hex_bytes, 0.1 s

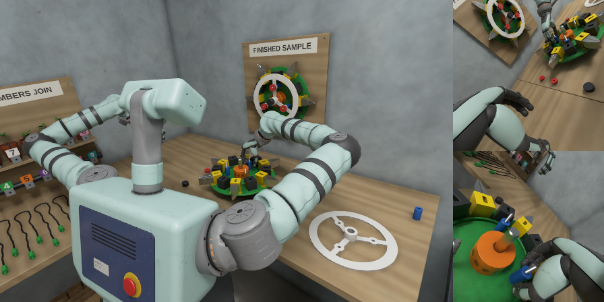R 46 439 840, -4 100 -1, -73 -2 68, 27, tips 12 19 105, 20 59 106, 5 59 105. L -345 344 937, 0 100 -1, -90 0 -43, 49, tips 13 -9 104, 20 -70 105, 5 -70 105. Base. Camera 1363, -4 41 91, 99 11 0

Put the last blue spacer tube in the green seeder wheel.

800801787800800800A92800800800800800800800800800800800800800800800663800800800800800800800800800800800800
